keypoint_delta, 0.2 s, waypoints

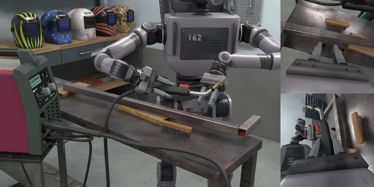R 109 411 1278, 90 42 14, -30 81 -51, 36. L 260 478 1326, -42 69 -58, -81 0 59, 37. Camera 568, 0 31 95, 100 0 0

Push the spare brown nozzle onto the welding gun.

R500500503491529477512471515 L481492532499500499499500499
